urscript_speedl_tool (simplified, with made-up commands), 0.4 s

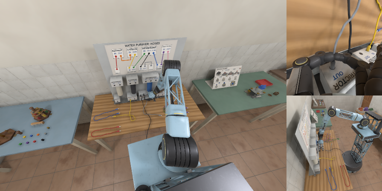R 42 1037 790, -57 82 0, -80 -56 -21, 0, tips 0 -11 157, 30 119 161, 0 6 159, -30 118 163. Base. Head -16 50. Camera 1891, 0 77 64, 100 0 0

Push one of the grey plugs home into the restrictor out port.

speedl(in_tool([-0.037, -0.001, 0.003, 0.00, 0.00, 0.00]), a=5)
rq_move(255)
set_thumb([0.000, 0.000, 0.000])
set_index([0.000, -0.026, 0.016])
set_middle([0.000, 0.000, 0.000])
set_ring([0.000, -0.023, 0.016])
set_base([-0.001, 0.000, 0.000])
set_head([0.00, 0.00])
